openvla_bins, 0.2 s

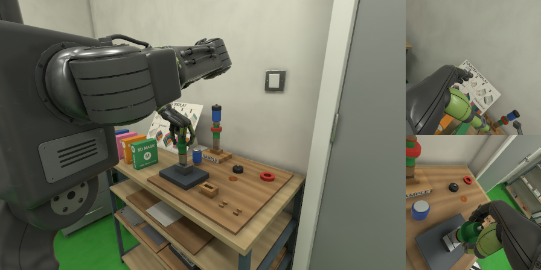R -81 27 770, 2 95 30, 97 5 -23, 44, tips 14 16 124, 24 75 125, 6 75 125, -10 41 57, -21 41 52. L -446 -242 809, 96 18 24, 17 30 -94, 96, tips 15 12 123, 21 -106 124, 4 -106 125, -13 -107 122, -28 -104 102. Base. Camera 1213, -1 -96 -29

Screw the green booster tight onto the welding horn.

128 129 128 129 208 152 75 129 132 127 128 127 128 128 126 127 127 129 128 128 128 128 128 128 128 128 128 128 255 128 128 128 128 128 128 128 128 128 128 128 128 128 128 128 128 128 128
